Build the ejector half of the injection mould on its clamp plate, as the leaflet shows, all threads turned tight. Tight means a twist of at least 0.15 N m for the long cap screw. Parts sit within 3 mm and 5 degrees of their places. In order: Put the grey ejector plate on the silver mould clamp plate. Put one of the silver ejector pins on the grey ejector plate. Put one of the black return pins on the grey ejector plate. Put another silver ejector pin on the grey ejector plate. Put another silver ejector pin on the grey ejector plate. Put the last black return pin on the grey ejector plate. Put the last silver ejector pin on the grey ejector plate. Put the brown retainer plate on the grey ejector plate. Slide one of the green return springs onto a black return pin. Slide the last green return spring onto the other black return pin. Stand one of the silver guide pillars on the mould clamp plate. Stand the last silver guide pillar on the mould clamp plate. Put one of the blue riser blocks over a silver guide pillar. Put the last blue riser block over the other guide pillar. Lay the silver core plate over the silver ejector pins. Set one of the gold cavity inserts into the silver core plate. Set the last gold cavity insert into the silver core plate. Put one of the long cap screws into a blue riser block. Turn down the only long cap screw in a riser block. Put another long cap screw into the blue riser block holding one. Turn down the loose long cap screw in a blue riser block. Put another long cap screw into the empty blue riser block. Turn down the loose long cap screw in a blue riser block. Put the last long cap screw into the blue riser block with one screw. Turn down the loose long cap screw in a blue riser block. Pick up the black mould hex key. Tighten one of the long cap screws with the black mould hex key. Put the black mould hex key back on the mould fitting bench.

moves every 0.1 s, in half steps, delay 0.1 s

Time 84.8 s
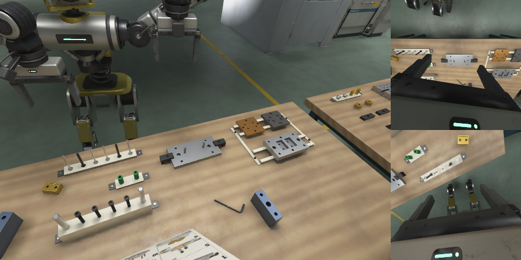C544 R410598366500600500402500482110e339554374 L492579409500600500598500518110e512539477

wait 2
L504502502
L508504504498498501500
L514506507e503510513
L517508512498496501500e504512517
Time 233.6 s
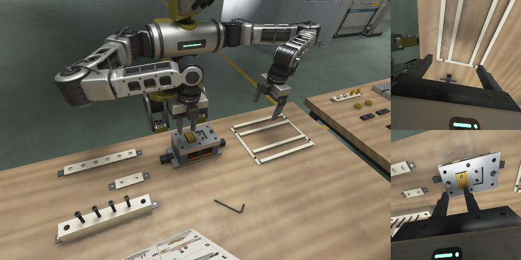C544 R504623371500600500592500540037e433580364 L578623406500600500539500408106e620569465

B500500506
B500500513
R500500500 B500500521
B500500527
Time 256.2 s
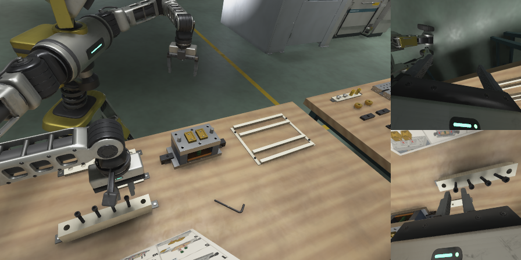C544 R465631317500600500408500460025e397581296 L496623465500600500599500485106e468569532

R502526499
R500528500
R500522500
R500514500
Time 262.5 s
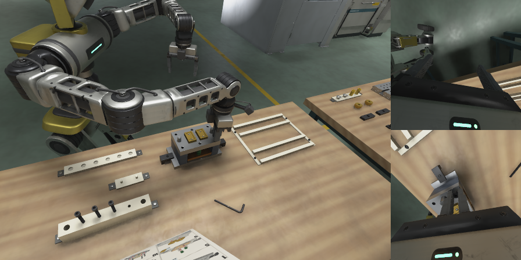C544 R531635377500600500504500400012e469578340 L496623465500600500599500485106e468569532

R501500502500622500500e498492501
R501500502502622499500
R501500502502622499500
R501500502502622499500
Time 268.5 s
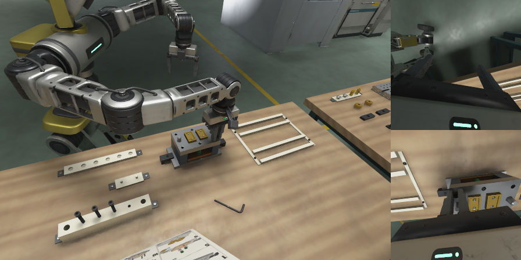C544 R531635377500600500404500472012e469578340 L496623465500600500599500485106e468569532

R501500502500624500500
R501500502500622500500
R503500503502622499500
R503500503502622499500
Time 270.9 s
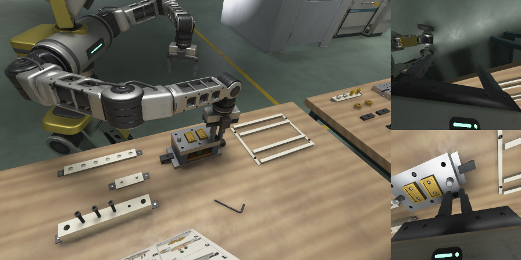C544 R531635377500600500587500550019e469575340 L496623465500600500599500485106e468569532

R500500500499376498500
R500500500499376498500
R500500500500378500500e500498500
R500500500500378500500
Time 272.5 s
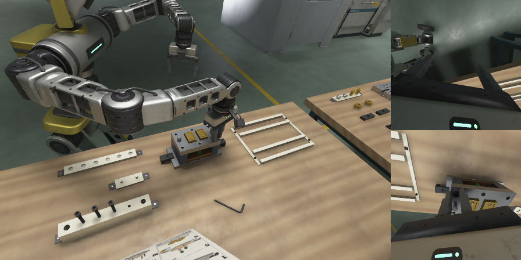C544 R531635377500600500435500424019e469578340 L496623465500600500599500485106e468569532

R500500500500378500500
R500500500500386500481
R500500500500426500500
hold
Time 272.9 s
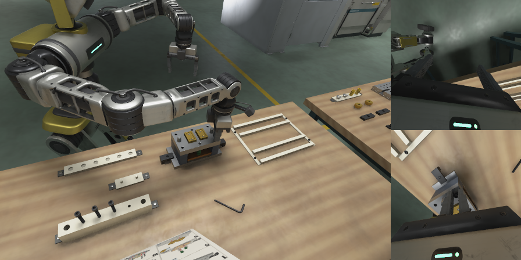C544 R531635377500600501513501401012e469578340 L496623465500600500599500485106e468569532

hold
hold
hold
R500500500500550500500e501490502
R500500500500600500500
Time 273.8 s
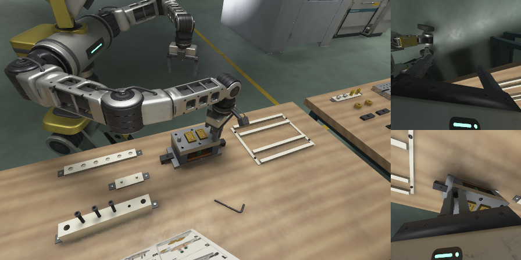C544 R531635377500600500425500433012e469577339 L496623465500600500599500485106e468569532

R501500502500622500500
R501500502500624500500
R501500502500624500500
R501500502500622500500
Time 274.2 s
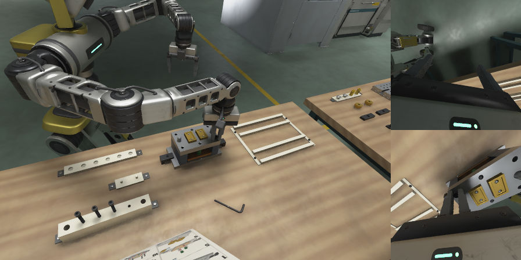C544 R531635377500600500400500506012e469577340 L496623465500600500599500485106e468569532

R503500503500622500500
R503500503500622500500
R504500502502622499500e503490503
R504500502502624499500
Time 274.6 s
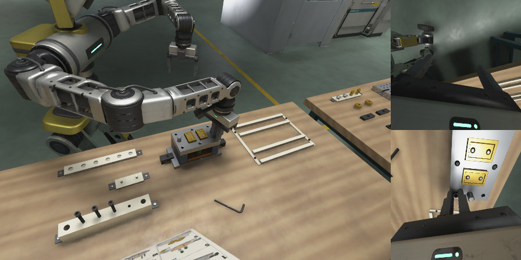C544 R530635377499600500452500588012e469576340 L496622465500600500599500485106e468569532

R504500502499624498500
R504500502499622498500
R503500500500622497500
R503500500500624497500
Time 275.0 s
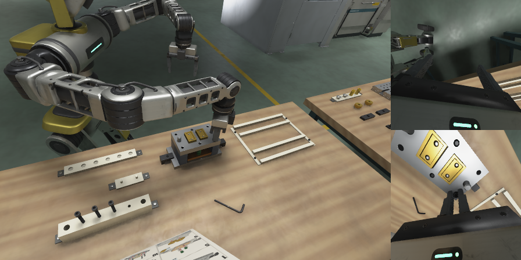C544 R530635377499600500528501596012e469575340 L496623465500600500599500485106e468569532

R504500499500624500500
R504498499500622500500
R504498499500622500500
R503498500499624498500
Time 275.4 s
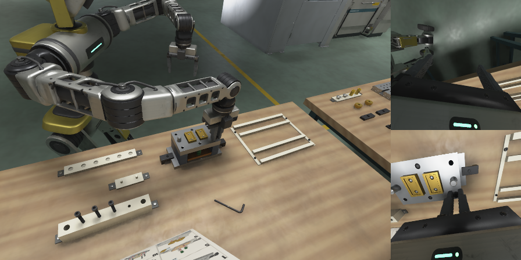C544 R530635377499600500592501538012e469575340 L496623465500600500599500485106e468569532

R502498499499624498500
R502498499500614500510
R502498499500572500507e498492501
R502498499500520500500
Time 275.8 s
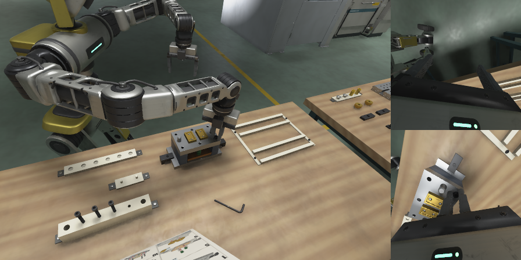C544 R531635377500600500590500457022e469574340 L496623465500600500599500485106e468569532

R500500500500454500500
R500500500500404500500
R499502498500382500500
R500500500500378500500
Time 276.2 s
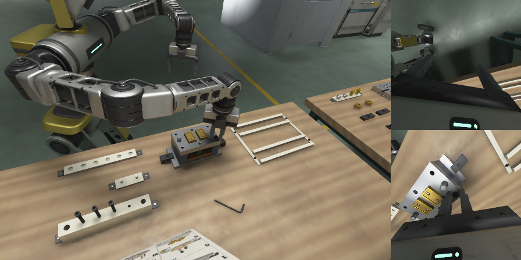C544 R531635377500600500600500507019e469574340 L496623465500600500599500485106e468569532

R500500500500378500500
R500500500500378500500
R500502500500378500500
R500502500500376500500
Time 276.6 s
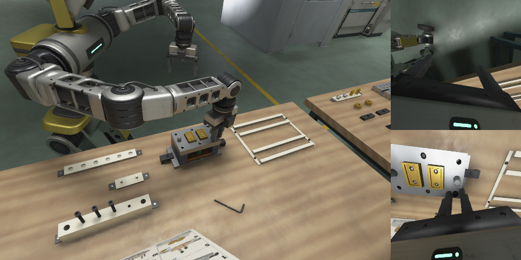C544 R531635377500600500557500582019e469575340 L496623465500600500599500485106e468569532

R500500500500376500500
R500498500500378500500
R500500500500378500500
R500500500500378500500
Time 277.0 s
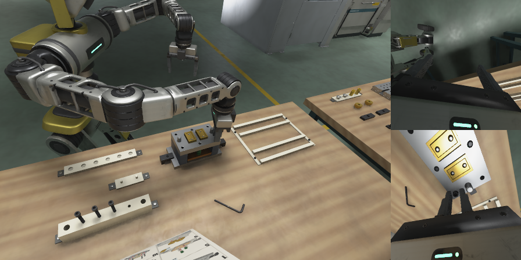C544 R531635377500600500470500596019e469576340 L496623465500600500599500485106e468569532

R500500500500378500500
R500500500500378500500e500496500
R500502500500376500500
R500500500500376500500
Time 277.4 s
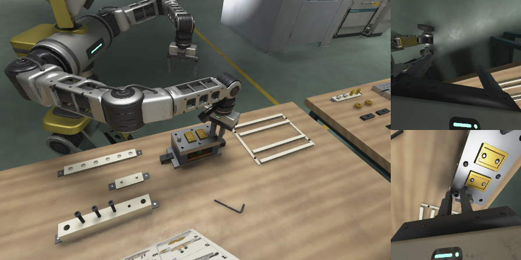C544 R531635377500600499412500547019e469576340 L496623465500600500599500485106e468569532

R500500500500378500500
R500500500500378500500
R500500500500378500500
R500500500500378500500
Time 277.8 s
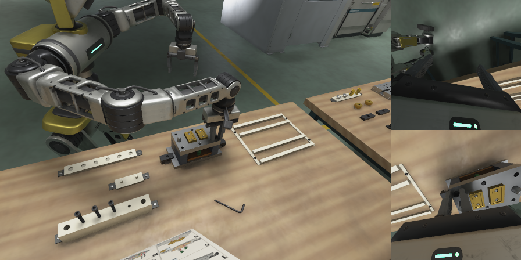C544 R531635377500600500413500450019e469577340 L496623465500600500599500485106e468569532

R500500500500378500500
R500500500500376500500
R500500500498376501500
R500500500498386501481
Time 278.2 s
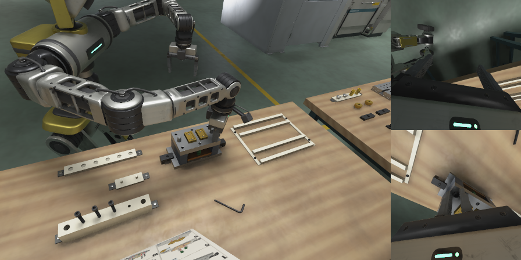C544 R531635377500600500486500401019e469578340 L496623465500600500599500485106e468569532

R500500500500428500500
R500500500500472500500
hold
hold
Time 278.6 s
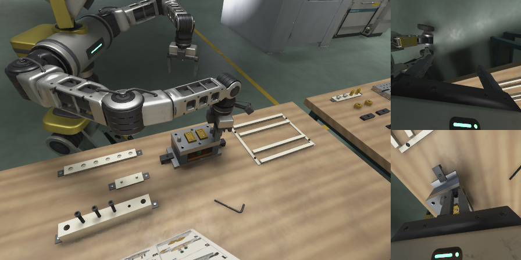C544 R531635377500600500518500402012e469578340 L496623465500600500599500485106e468569532

hold
R500500500500550500500
R500500500500600500500
R500500500500622500500
R500500500500622500500e501492502
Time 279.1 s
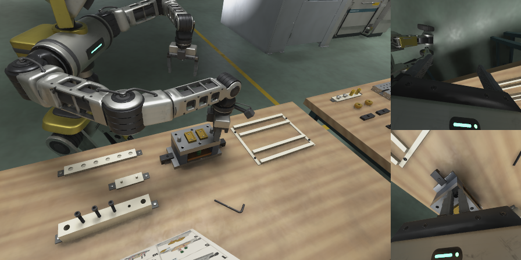C544 R531635377500600500483500401012e469578340 L496623465500600500599500485106e468569532

R501500502500622500500
R501500502500622500500
R501500502500622500500
R501500502500624500500
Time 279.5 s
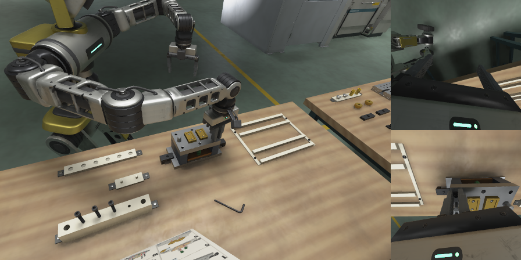C544 R531635377500600500408500462012e469577340 L496623465500600500599500485106e468569532

R501500502500624500500
R501500502500622500500
R503500503499622498500
R503500503499622498500
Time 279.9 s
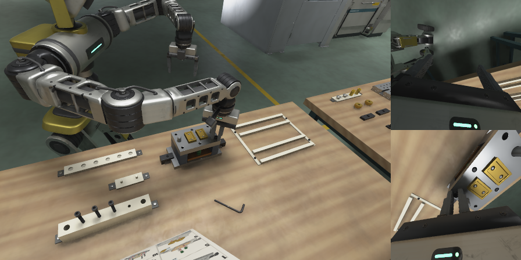C544 R530635377499600500408500539012e469577340 L496623465500600500599500485106e468569532

R504500502500622497500e501492502
R504500502500624497500
R504498502500624497500
R504498502502622499500
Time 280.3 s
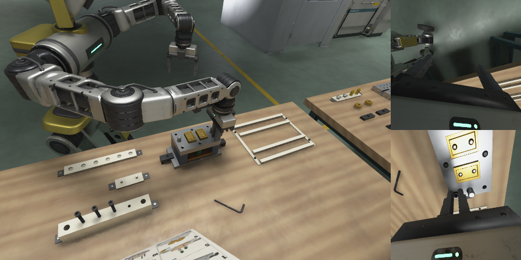C544 R530635377499600500473500596012e469576340 L496623465500600500599500485106e468569532

R503498500500622500500
R503498500499622498500
R503498500499622498500
R503498500499624498500e500488503
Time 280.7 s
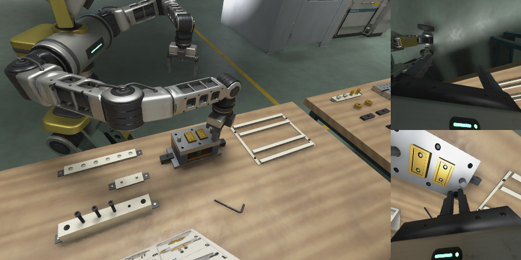C544 R530635377499600500558501581012e469575340 L496623465500600500599500485106e468569532

R503498500500624500500
R503498500500622500500
R502498499500622500500
R502498499500614500510
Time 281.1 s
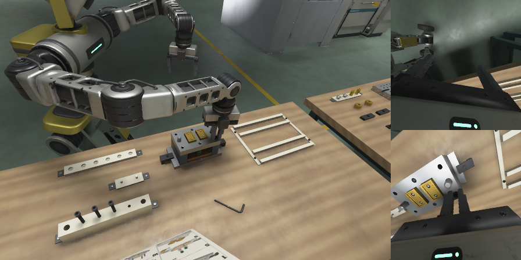C544 R531635377499600500600501494012e469574341 L496623465500600500599500485106e468569532

R502498499499574498507
R502498499500520500500
R500500500500454500500
R500502500500404500500
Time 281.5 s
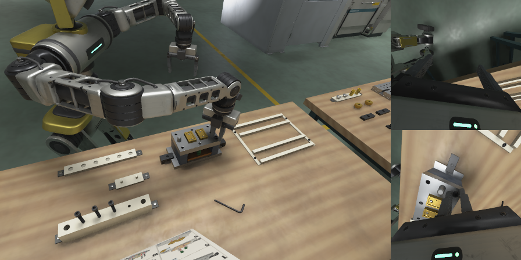C544 R531635377500600500590500457019e469573341 L496623465500600500599500485106e468569532

R500500500500382500500
R500500500500378500500
R500500500500378500500
R500502500500378500500
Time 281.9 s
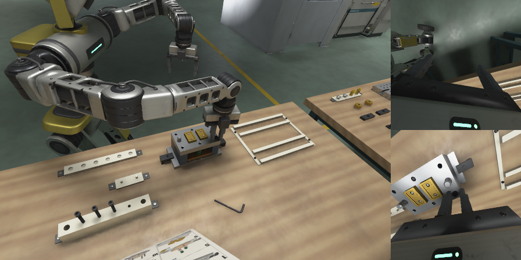C544 R531635377500600500596500529019e469574340 L496623465500600500599500485106e468569532

R500500500500378500500
R499500498500378500500
R500500500500376500500
R500500500500376500500
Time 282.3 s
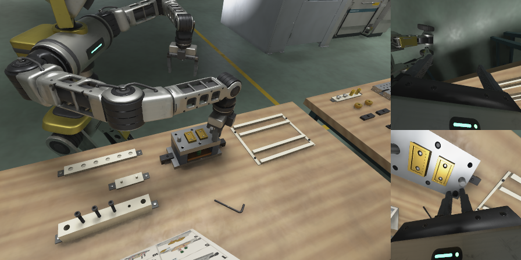C544 R531635377500600500526500597019e469576340 L496623465500600500599500485106e468569532

R500500500500378500500
R500500500500378500500
R500500500500378500500e500498500
R500500500502378499500
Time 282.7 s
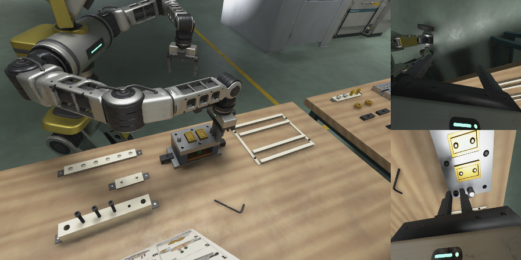C544 R531635377500600500450500587019e469577340 L496623465500600500599500485106e468569532

R500500500502376499500
R500502500500376500500
R501500502500378500500
R501500502500378500500
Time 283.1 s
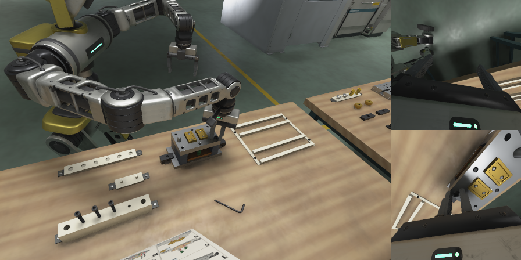C544 R531635377500600500401500514019e469577340 L496623465500600500599500485106e468569532

R500500500500378500500
R500500500500378500500
R500500500500378500500
R500500500500376500500
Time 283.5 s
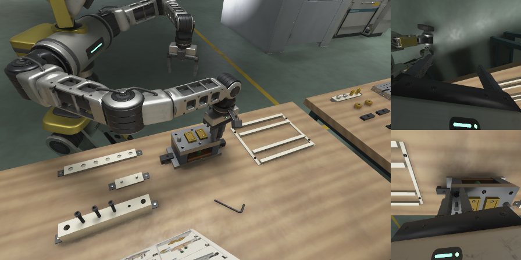C544 R531635377500600500427500432019e469578340 L496623465500600500599500485106e468569532

R498500501500376500500
R498500501500386500481
R500500500499428498500
R500500500500472500500
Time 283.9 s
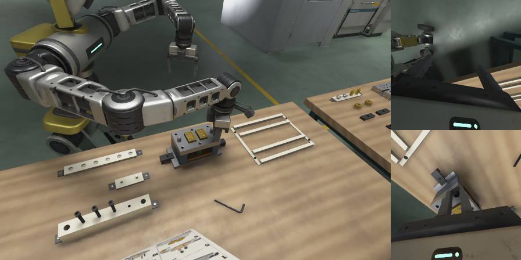C544 R531635377500600500506500400012e469578340 L496623465500600500599500485106e468569532

hold
hold
hold
R500500500500550500500
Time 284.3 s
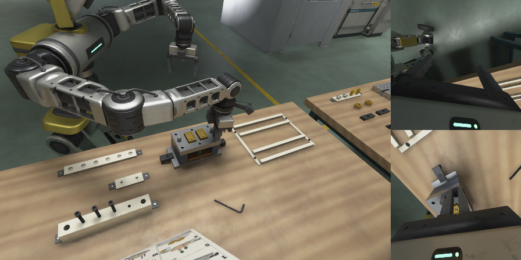C544 R531635377500600500518500402012e469578340 L496623465500600500599500485106e468569532

R500500500500600500500e501490502
R500500500500622500500
R500500500500622500500
R501500502500622500500
